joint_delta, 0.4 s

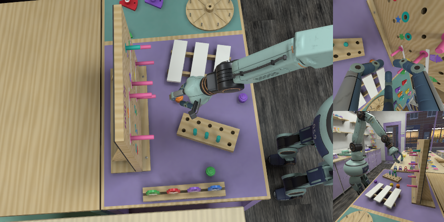R joints 11 21 114 -15 4 55, 568 -124 240, 57 -15 -81, 47 -75 47, 25, tips 0 -21 146, 18 10 147, -18 10 147. Torso joints 302. Base. Camera 573 342 1368, 3 -35 -94, -100 6 -6

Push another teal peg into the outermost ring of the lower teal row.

R450591402620752476501t500500500i500500500m500500500 B500500500
